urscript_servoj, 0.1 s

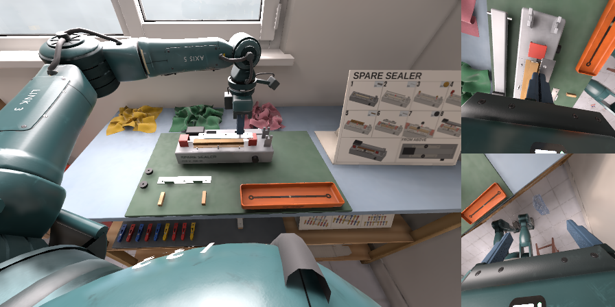R joints 143 70 -107 109 -61 115 -137, 336 -341 305, 0 1 -100, 0 -100 -1, 110. L joints 102 29 -97 87 -79 90 -14, 505 124 133, 0 0 -100, -94 -33 0, 2. Torso joints 247. Base. Head 18 45. Camera 107 25 438, 67 22 -71, 31 -95 0
servoj([2.4957, 1.2192, -1.8654, 1.9093, -1.0595, 2.0006, -2.3835]) # right
rq_move(0) # right
servoj([1.7866, 0.5136, -1.6953, 1.5151, -1.3812, 1.5621, -0.2480]) # left
rq_move(250) # left
set_torso([0.247])
set_base([0.000, 0.000, 0.0000])
set_head([0.3127, 0.7841])

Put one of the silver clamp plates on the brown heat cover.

servoj([1.7523, 0.5298, -1.7098, 1.4082, -1.4128, 1.5498, -0.3709]) # left
rq_move(254) # left
set_head([0.3116, 0.7831])
